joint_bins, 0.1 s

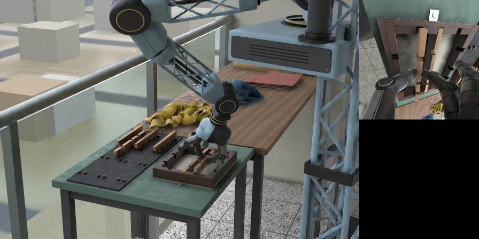R joints -38 93 -29 130 -7 -55 34, 461 -76 62, 38 -17 -91, 90 27 33, 5, tips 0 -15 175, 30 95 176, 0 13 177, -30 95 176. Torso joints 864. Camera -656 1460 856, 59 -74 -32, -78 -63 0

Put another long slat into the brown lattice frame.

128 129 128 127 128 128 128 0 128 128 128 128 128 128 128 128 128 128 128 128 128
